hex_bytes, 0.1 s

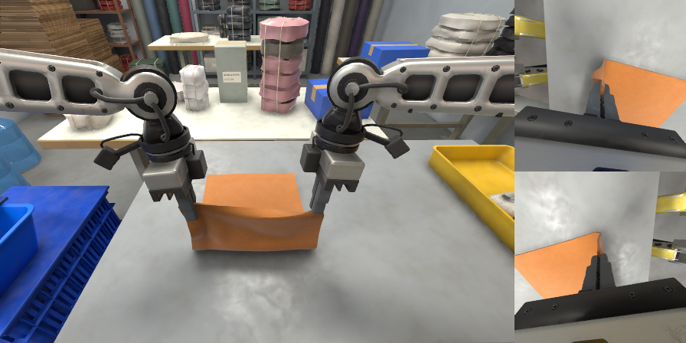R 109 305 267, -8 99 -13, 3 -13 -99, 3. L -118 312 257, 10 99 -12, -4 13 99, 3. Base. Head 0 40. Camera 1175, 0 65 76, 100 0 0

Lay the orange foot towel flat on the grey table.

7FA76A81C7858027FFFEF7FE88580C8798067F9FF3800800800800800
